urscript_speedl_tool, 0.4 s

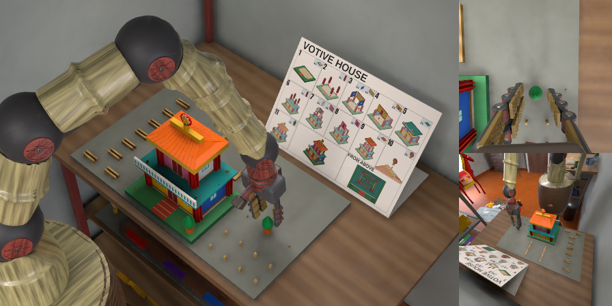R 90 1378 1030, 11 98 14, 76 0 -64, 42. Base. Camera 1461, 0 75 66, 100 0 0

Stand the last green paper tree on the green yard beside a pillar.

speedl(in_tool([-0.011, 0.001, 0.064, -0.01, 0.00, 0.00]), a=5)
rq_move(208)
set_base([0.000, 0.000, 0.000])
